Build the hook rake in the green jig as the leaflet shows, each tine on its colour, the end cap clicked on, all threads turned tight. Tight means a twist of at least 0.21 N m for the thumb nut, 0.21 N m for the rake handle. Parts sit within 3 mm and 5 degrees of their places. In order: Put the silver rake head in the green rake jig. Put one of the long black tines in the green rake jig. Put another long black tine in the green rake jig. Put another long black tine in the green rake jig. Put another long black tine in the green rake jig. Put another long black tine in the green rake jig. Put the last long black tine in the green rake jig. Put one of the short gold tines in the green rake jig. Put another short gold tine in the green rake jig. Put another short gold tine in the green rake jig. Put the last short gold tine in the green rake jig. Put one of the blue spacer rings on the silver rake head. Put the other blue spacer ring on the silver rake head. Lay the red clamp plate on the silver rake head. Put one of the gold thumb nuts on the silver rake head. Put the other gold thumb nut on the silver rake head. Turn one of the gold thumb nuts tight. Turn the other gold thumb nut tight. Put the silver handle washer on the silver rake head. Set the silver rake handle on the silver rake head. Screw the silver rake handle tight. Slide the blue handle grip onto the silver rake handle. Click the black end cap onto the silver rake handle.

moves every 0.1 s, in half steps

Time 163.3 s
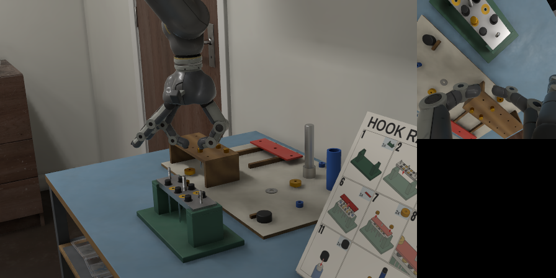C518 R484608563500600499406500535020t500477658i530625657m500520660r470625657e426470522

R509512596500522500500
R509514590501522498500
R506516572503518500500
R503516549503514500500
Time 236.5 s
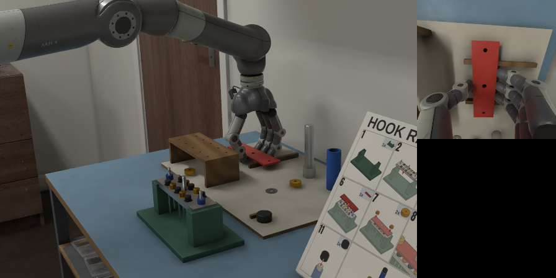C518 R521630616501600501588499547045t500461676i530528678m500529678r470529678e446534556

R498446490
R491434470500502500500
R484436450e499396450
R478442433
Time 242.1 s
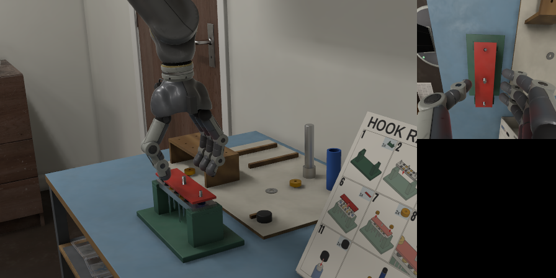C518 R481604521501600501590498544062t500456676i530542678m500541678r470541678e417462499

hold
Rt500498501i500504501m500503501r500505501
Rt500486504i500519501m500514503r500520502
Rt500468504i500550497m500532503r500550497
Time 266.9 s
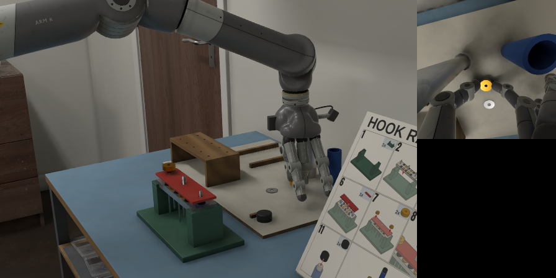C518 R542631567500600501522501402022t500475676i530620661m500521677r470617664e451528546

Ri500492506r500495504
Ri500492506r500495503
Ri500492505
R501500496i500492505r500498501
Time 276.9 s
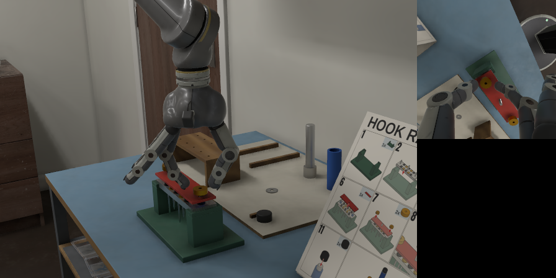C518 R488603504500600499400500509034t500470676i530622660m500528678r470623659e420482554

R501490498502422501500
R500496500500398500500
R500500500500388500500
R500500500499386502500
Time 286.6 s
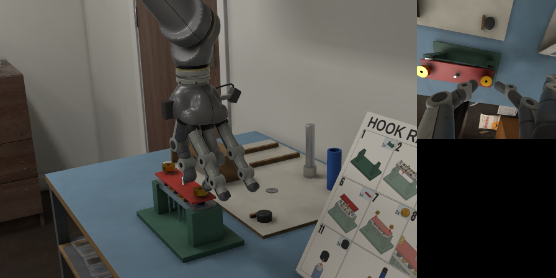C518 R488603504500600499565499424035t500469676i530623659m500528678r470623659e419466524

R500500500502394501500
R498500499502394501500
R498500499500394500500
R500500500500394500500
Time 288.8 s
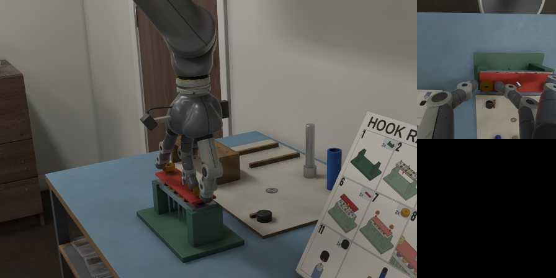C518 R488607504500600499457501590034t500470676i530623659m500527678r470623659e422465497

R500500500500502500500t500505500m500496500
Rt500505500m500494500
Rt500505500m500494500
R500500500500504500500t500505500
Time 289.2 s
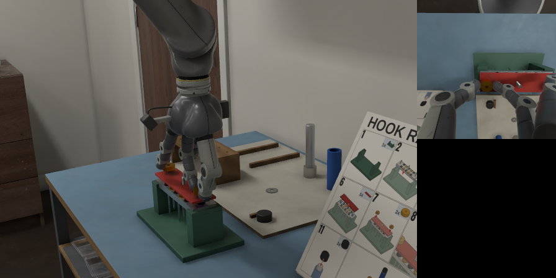C518 R488607504500600499458501591024t500476676i530622660m500523679r470622659e422465497

R500500500500526500500t500501500m500497499
R500500500500552500500t500504498i500501499m500492497r500501499
R500502500500578500500t500508497i500497502m500486495r500497502
R500500500500598500500t500510496i500493505m500484494r500493505
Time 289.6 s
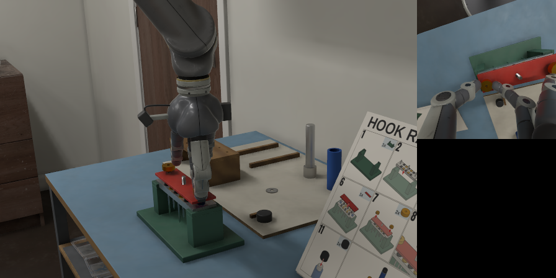C518 R488607504500600499485500599022t500476676i530621660m500522679r470621660e422465500

R498500499498606499500i500492506r500492506e498498540
R500500497498608499500i500495504m500484494r500495504
R498500499500608500500i500498501r500498501
R498500499500608500500
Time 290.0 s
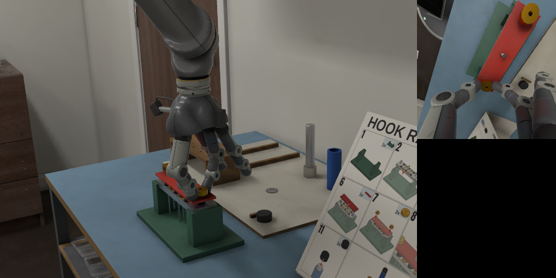C518 R488607504500600499562501579021t500477676i530609670m500521678r470609670e422465508

R500500497498608499500i500499500r500499500
R498500499498608499500i500495503r500495503
R497500497500606500500i500493504r500493504
R498500496500606500500
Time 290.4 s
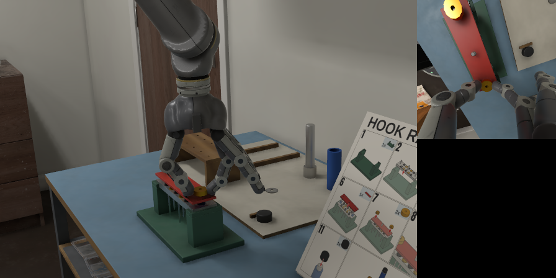C518 R488607505500600500600500497021t500477675i530605672m500522678r470605672e422466516

R497500497500608500500i500495502r500495503
R497500497498608499500i500496502r500496502
R497500497498608499500i500496502r500496502e498514550
R497500497500608500500i500495502r500498501
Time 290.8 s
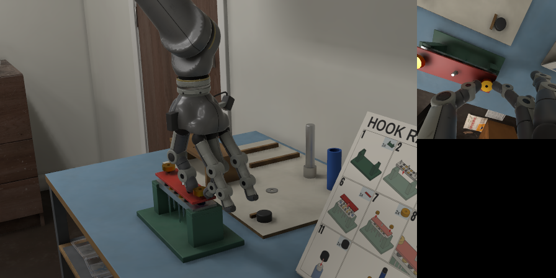C518 R488607504500600499564499423021t500477675i530599674m500521678r470599675e421468525

R497500497500606500500r500498501
R497500497500606500500
R496500499499608502500
R496500499499608502500
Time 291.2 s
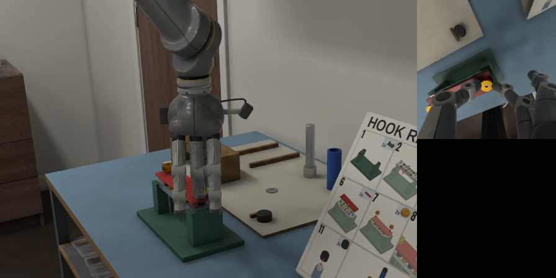C518 R488607504500600499487499401021t500477676i530595676m500521678r470598675e422472535

R496502499498608499500
R496500499498608499500
R494500501500608500500
R496500499500606500500
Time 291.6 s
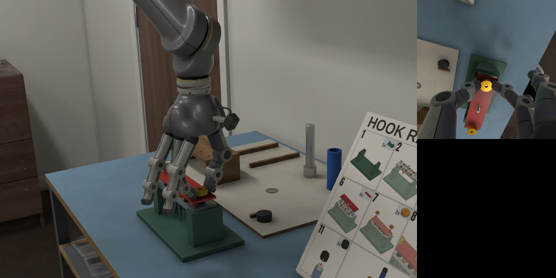C518 R488607504500600499424500435021t500477676i530595676m500521678r470598675e422479547

R496500499499606502500
R497500500499604502500
R497500500500582500500
R497500500500556500500
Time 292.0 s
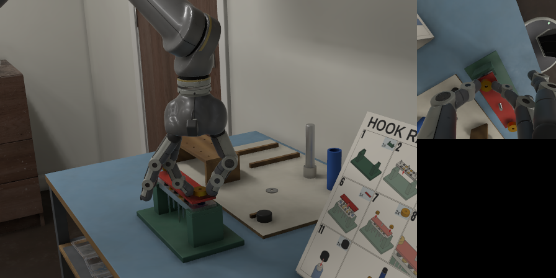C518 R488607504500600499400500509021t500476676i530595676m500520678r470598675e422488558

R498500499500528500500
hold
hold
hold
hold
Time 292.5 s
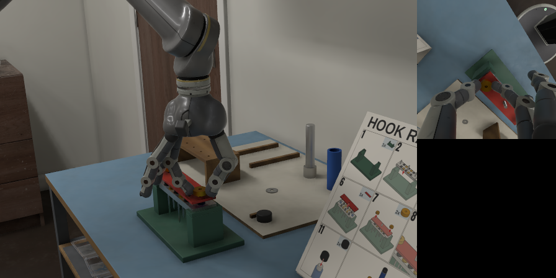C518 R488607504500600500404500527021t500476676i530595676m500520678r470598675e422490560

hold
hold
R498498499
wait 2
Rt500505499m500493498
Rt500501500m500499500
Rt500498500m500502500
R498500499t500497500m500503500
Rt500496499m500504499
Rt500495500i500508496m500506500r500508496
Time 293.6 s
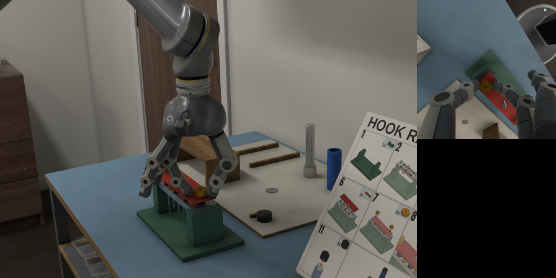C518 R488607504500600499404500527026t500474676i530595676m500523678r470598675e422489559

Rt500495500i500517491r500516491
Rt500498500i500517490r500516490
Ri500516490r500512492
Ri500514489
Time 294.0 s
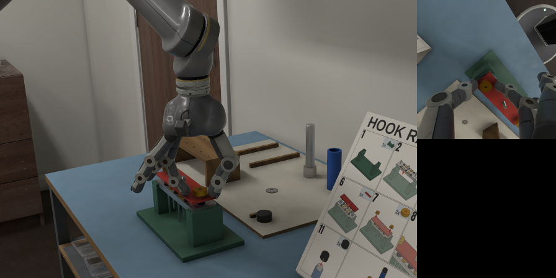C518 R488607504500600499404500527035t500469676i530611668m500528678r470612667e422489559

Ri500511491r500506495
R500498500i500507494r500505496
R500494500i500504497r500505496
R500486500r500506495
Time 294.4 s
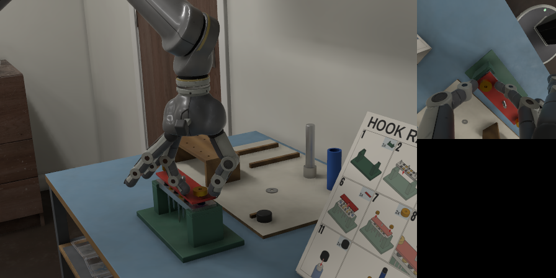C518 R488607504500600499404500527035t500470676i530623658m500528678r470616665e422489559

R500480500500488500500
R500480500499466502500r500505496
R500486500499438502500r500505496
R498494499500412500500r500505496
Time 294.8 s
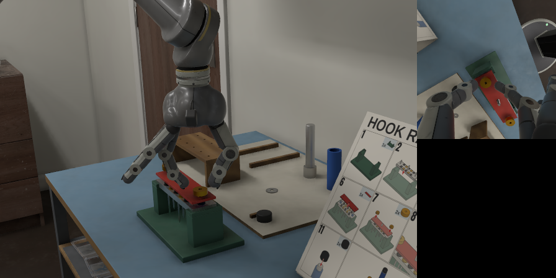C518 R488603504499600499400499501035t500470676i530624657m500528678r470622659e420484556

R498498499502398501500
R500500500502394501500
R502500501500392500500
R500498500500392500500
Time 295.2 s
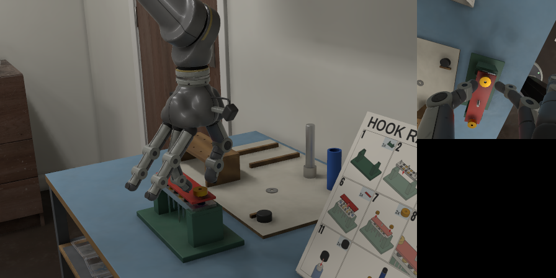C518 R488603504500600499424499435035t500470676i530624657m500528678r470624657e419475544

R499498502502394501500
R500500500502394501500
R500500500500392500500
R500498500500392500500
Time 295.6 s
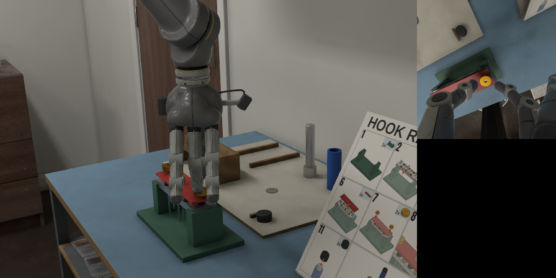C518 R488603504500600499508499400035t500470676i530624657m500528678r470625657e419469532

R500498500499394502500
R500500500500394503500
R500500500502394501500
R498498499502394501500
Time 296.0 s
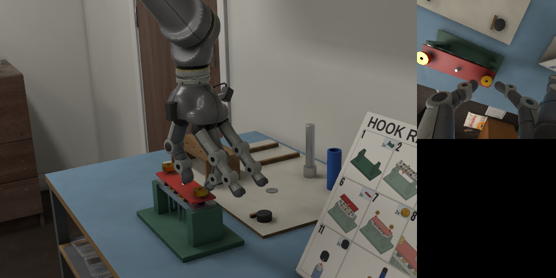C518 R488603504500600499579500439035t500470676i530624657m500528678r470625657e419465523

R498500499500394500500
R500500500500394500500
R500500500500392503500
R500498500502392501500
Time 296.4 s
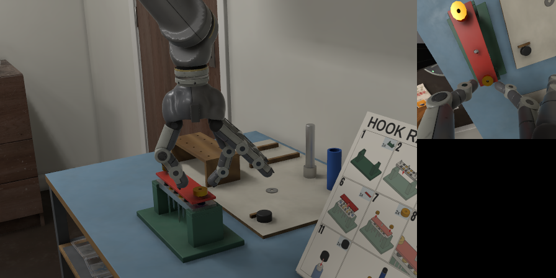C518 R488603504500600499598500518035t500470676i530624657m500528678r470625657e419464514

R500500500502394501500
R498500499500394500500
R500500500500394500500
R500500500500394503500
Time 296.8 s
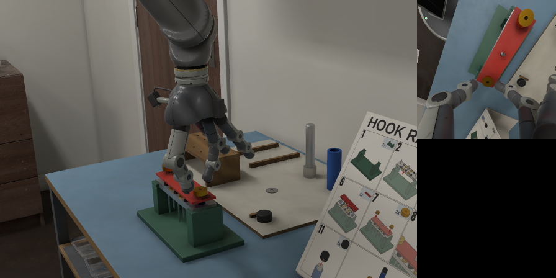C518 R488603504500600499553501585035t500470676i530624657m500528678r470625657e419463506

R501500498500394503500
R500502500500394500500
R500508500500406500500
R500516500502428501500
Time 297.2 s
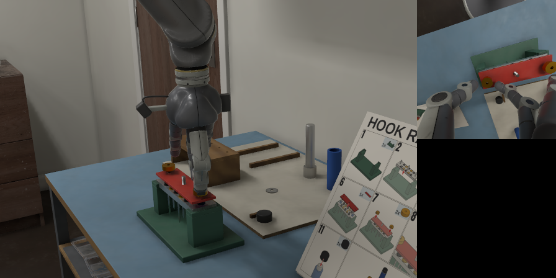C518 R488603504500600499477501597035t500470676i530624657m500528678r470625657e419463500

R500520500502456501500
R500518500500482500500
R499510502
hold
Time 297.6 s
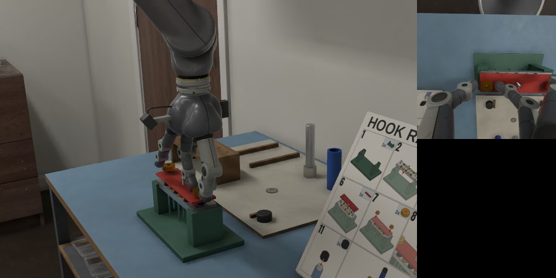C518 R488607504499600499457500590035t500470676i530624657m500528678r470625657e422465498

R500502500
R500500500500500500500
hold
Rt500505500m500494500
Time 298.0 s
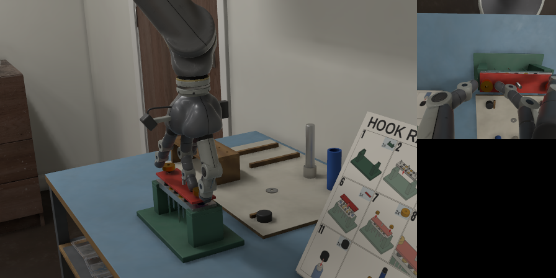C518 R488607504499600499457500590035t500470676i530624657m500528678r470625657e422465498

hold
Rt500505500
R500500500500502500500t500505500m500494500
Rt500505500m500499500
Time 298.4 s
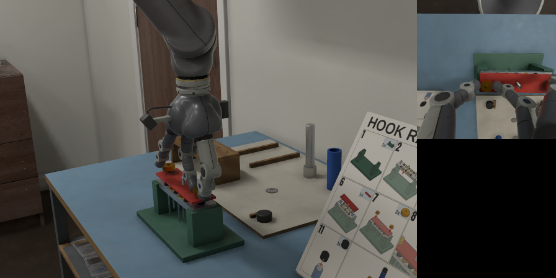C518 R488607504499600499458500591024t500475676i530624657m500522679r470625657e422465498

Rt500505500
R500500500500514500500t500502499m500494498r500499501
R500500500500538500500t500505498i500496504m500488496r500495504
R499500502500566500500t500508497i500493506m500482494r500493506
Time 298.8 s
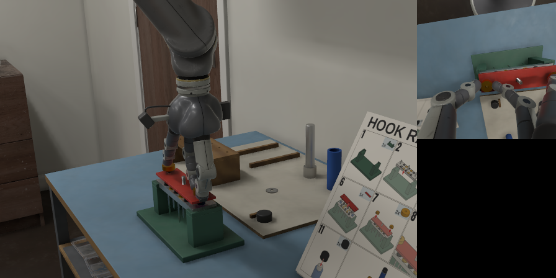C518 R488607504499600499477500597022t500477676i530623659m500522678r470622659e422465499

R500500500498590499500i500493506m500483494r500493506e499498536
R501500498498602499500t500509497i500492506m500483494r500492506
R501500498500606500500i500492506r500492506
R500500497501608498500i500492506r500492506
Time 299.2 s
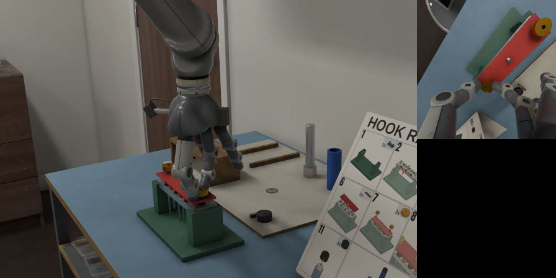C518 R488607504499600500553501585021t500477676i530613666m500521678r470613666e422465506

R500500497498608499500i500492505r500492505
R500500497498608499500i500492505r500492505
R498500496498608499500
R498500496500608500500i500493504r500493504
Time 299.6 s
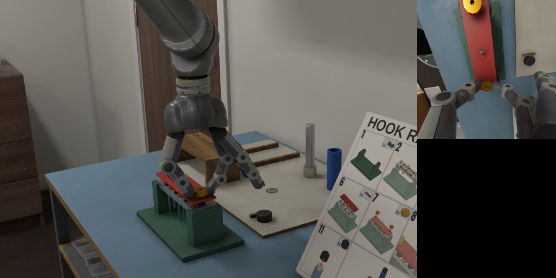C518 R488607505500600499599500517021t500477676i530605672m500522678r470605672e422465514

R498500496500608500500
R497500495498606499500
R497500495498606499500i500496502r500496502e499512548
R495500496500608500500
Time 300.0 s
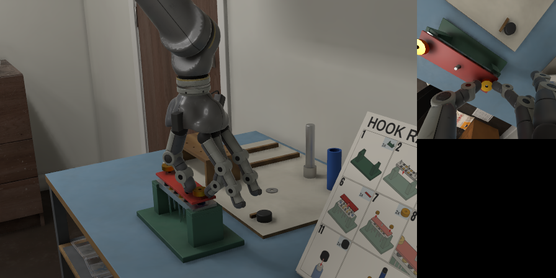C518 R488607505500600499585499447021t500477676i530600674m500521678r470600674e421467524

R495502496500608500500
R495502496500608500500
R494502498500608500500i500498501r500498501
R494502498499608502500
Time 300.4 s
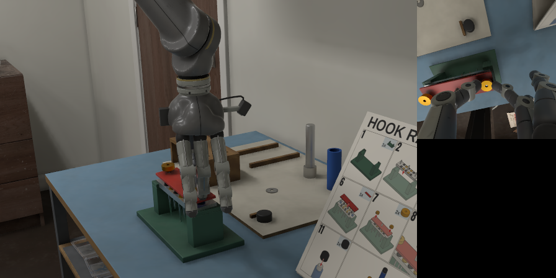C518 R488607504500600500507500400021t500477676i530598675m500521678r470597676e421471533

R494502498499608502500
R496502499497606500500
R494502501497608500500
R494502501500608500500
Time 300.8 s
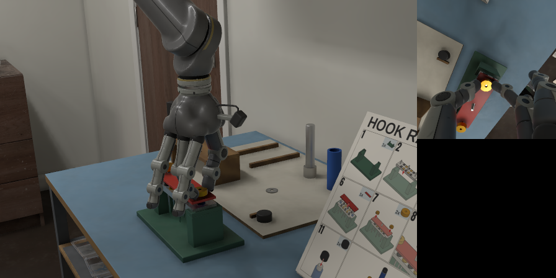C518 R488607504500600499431499428021t500476676i530597676m500520678r470597676e422477545

R493502499500608500500
R494502498500608500500
R496502499499606502500m500486495
R497500500499594502500
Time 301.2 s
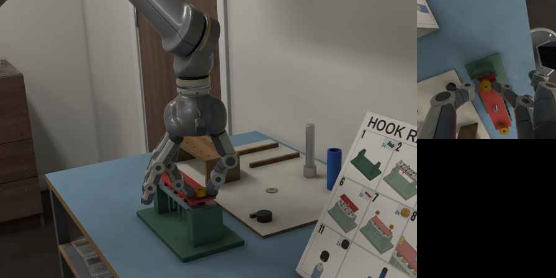C518 R488607504500600499400500492021t500476676i530597676m500520678r470597676e422487557

R497500500500570500500
R497500500500540500500
R498500499500516500500
hold
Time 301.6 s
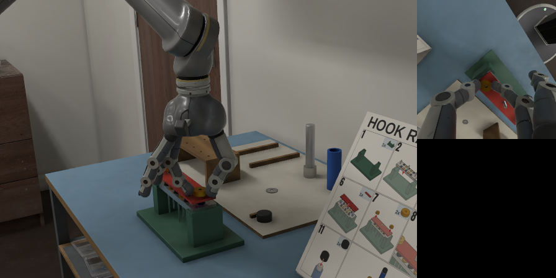C518 R488607504500600499404500528021t500476676i530597676m500520678r470597676e422492562

hold
Rt500508497m500489496
Rt500503499m500496499
Rt500499500m500501500
Rt500498500m500502500
Rt500497500m500503500
Rt500496500m500504500
Rt500494500i500514492m500507500r500514492
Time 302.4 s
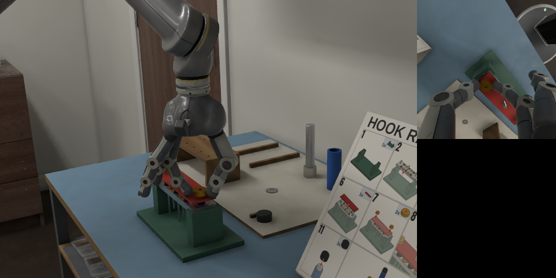C518 R488607504500600499404500527026t500473676i530597676m500523679r470597676e422492562

Rt500496500i500517490m500505500r500517490
Rt500499500i500516490r500516490
Ri500514490r500514490
Ri500512490r500512490
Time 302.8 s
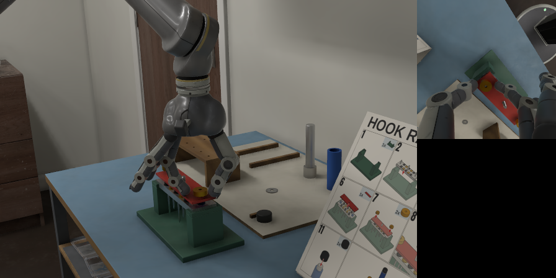C518 R488607504500600499404500527035t500469676i530615665m500528679r470614665e422492562

Ri500510492r500510492
R500498500
R500490500
R500482500500496500500r500501499
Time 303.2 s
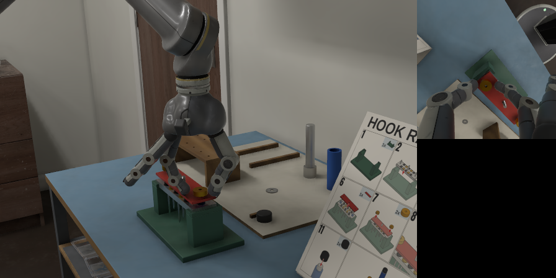C518 R488606504500600499404500527035t500470676i530625657m500528679r470624657e422491562

R500480500499476502500
R499482502499454502500
R500490500500430500500
R498496499502410501500
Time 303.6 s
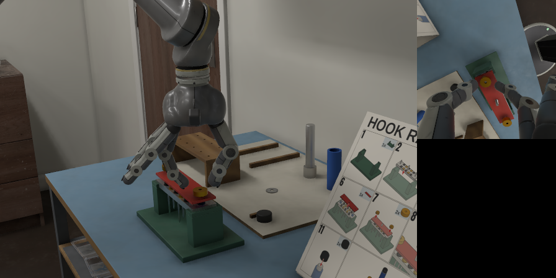C518 R488603504500600499400500493035t500470676i530625657m500528679r470625657e420485557

R501498498502404501500
R502500501500404500500
R499500502500404500500
R497498500500404500500
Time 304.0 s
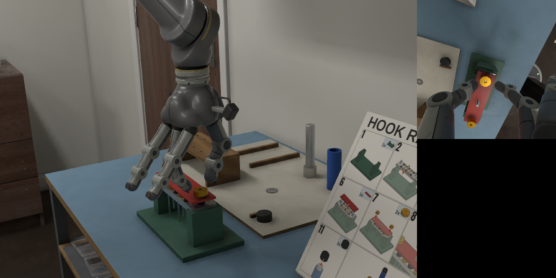C518 R488603504500600499432499427035t500470676i530625657m500528679r470625657e419476546

R501498498500404500500
R500500500502402501500
R500502500500402503500
R500504500500408500500
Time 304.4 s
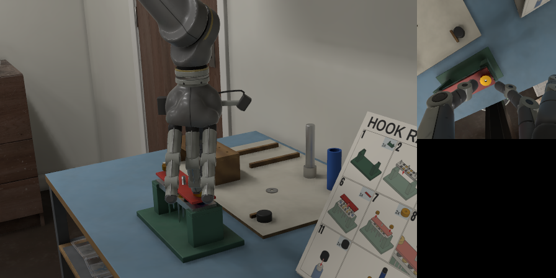C518 R488603504500600499491499400035t500470676i530625657m500528679r470625657e419470535

R500510500500424500500
R500518500500442500500
R500518500500468500500
R500514500
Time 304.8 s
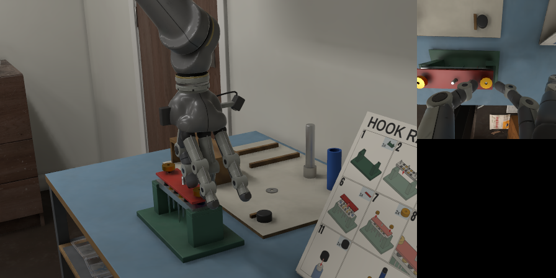C518 R488606504500600499545499411035t500470676i530625657m500528679r470625657e421469530

R500508500
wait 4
Rm500500499
hold
hold
hold
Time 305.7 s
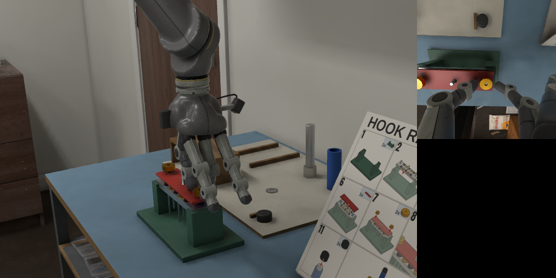C518 R488607504500600499544499410035t500470676i530625657m500528678r470625657e421469530

R503502503t500500499
R503502505
hold
R502500501
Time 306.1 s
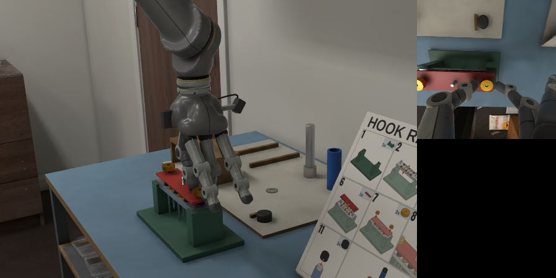C518 R488607505500600499544499410034t500470675i530625657m500528678r470625657e421470530

hold
hold
Rt500503501m500497501
Rm500496501
Rt500504500m500495500
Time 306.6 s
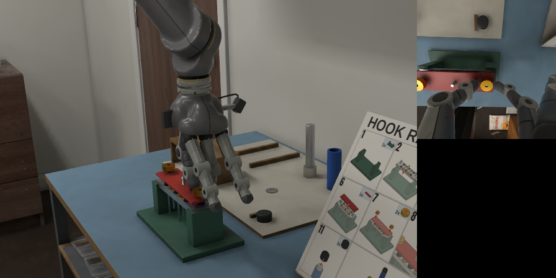C518 R488607505500600499544499410030t500472676i530625657m500525679r470625657e422470530

R498500499500502500500t500505500m500494499
Rt500505500m500494500
R500500500500504500500t500505500m500498500
R500500500500526500500t500500501
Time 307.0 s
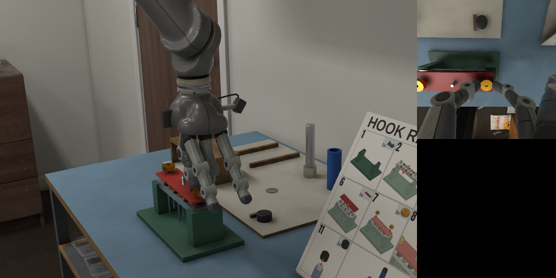C518 R488607505500600499540499408024t500475676i530625657m500523679r470625657e421470530

R500502500500552500500t500503499i500499501m500493497r500498502
R500502500500578500500t500506497i500495504m500487495r500493506
R502502501500598500500t500509496i500491507m500484494
R502500501498608499500i500492507r500492506
